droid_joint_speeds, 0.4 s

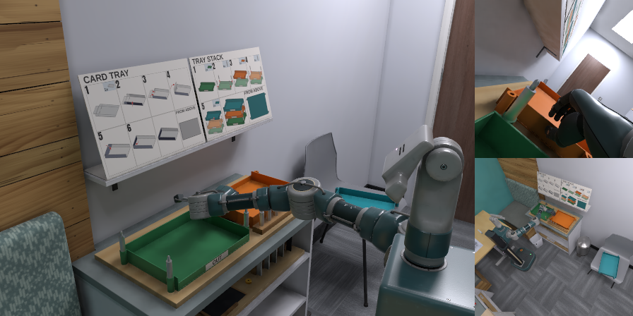R joints 88 27 -104 46 30 -104 107, 696 -420 866, 1 -59 -81, 0 -81 59, 17, tips 15 31 124, 21 63 125, 4 63 125, -13 64 121, -27 65 110. Torso joints 539. Base. Camera 66 739 1566, 42 -83 -36, -89 -45 0

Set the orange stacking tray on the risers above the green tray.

[-0.07, 0.08, 0.01, 0.01, -0.03, 0.09, 0.03, 0.83, 0.000, 0.000, 0.000, 0.000, 0.000, 0.000, 0.000, 0.000, 0.000, 0.000, 0.000, 0.000, 0.000, 0.000, 0.000, 0.000, 0.000, 0.000, 0.000]
